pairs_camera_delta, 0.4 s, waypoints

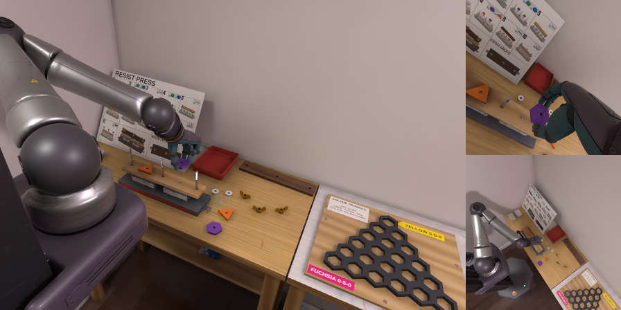R -154 17 916, -7 82 56, 43 -48 76, 40, tips 15 19 124, 24 73 125, 6 74 125, -10 42 58, -22 41 53. Base. Camera 700, 8 -83 -56

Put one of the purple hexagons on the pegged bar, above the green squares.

position x=-14 y=+43 z=+39 rotation rx=+0.2 ry=+0.1 rz=+0.1 grip=-15 thumb thumb_x=+0 thumb_y=+7 thumb_z=-1 index index_x=+0 index_y=-3 index_z=+0 middle middle_x=+0 middle_y=-3 middle_z=+0 ring ring_x=+0 ring_y=+0 ring_z=+0 little little_x=+0 little_y=+0 little_z=+0 | base forward=+0 left=+0 turn_left=+0.0
